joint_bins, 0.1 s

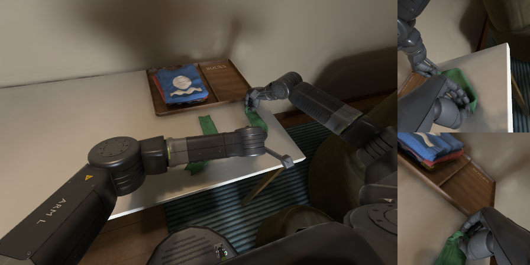R joints 45 62 -46 87 60 -53 18, 549 -391 794, -3 -1 -100, 100 4 -3, 0, tips 16 44 120, 21 58 124, 4 59 124, -13 58 122, -27 60 110. L joints 70 -22 -95 72 35 -60 53, 355 -300 795, 6 -7 -100, -61 78 -9, 0, tips 17 -43 120, 21 -58 124, 4 -60 123, -12 -60 122, -27 -62 110. Torso joints 242. Base. Head -17 49. Camera 109 13 1325, 56 -22 -80, -30 -95 5

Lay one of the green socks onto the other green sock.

128 129 128 129 128 128 128 0 128 128 128 128 127 128 128 128 128 128 127 128 128 127 128 128 128 128 127 128 129 128 0 128 128 128 128 128 128 128 129 128 128 128 128 128 128 128 128 128 128 128 128 128
